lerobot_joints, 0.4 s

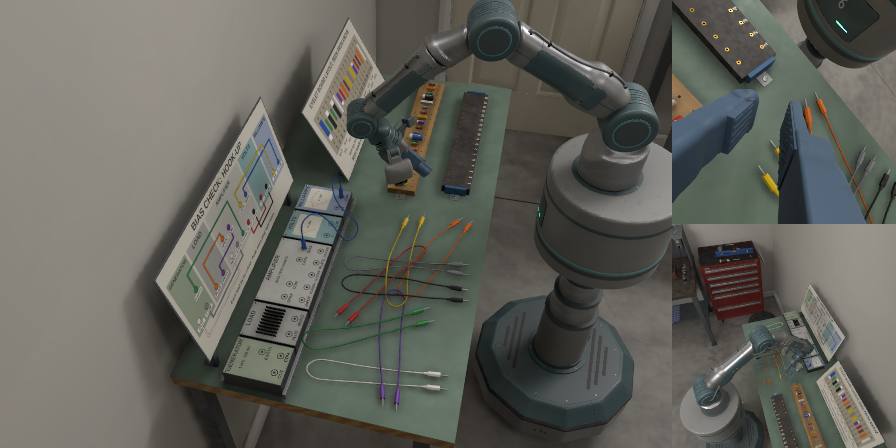R joints -15 50 87 -5 85 -22, 484 97 143, -61 -26 -75, -57 80 19, 24. Torso joints 267. Base. Camera 214 1369 1328, 27 -63 -73, -94 -34 -5
{"j1.pos": -14.9, "j2.pos": 49.7, "j3.pos": 86.7, "j4.pos": -5.3, "j5.pos": 84.6, "j6.pos": -22.1, "grip.pos": 27, "t1.pos": 267.1, "forward.pos": 0.0, "left.pos": 0.0, "turn_left.pos": 0.0}

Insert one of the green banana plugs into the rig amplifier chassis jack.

{"j1.pos": -18.2, "j2.pos": 57.0, "j3.pos": 83.9, "j4.pos": -10.9, "j5.pos": 95.7, "j6.pos": -19.4, "grip.pos": 27, "t1.pos": 267.1, "forward.pos": 0.0, "left.pos": 0.0, "turn_left.pos": 0.0}
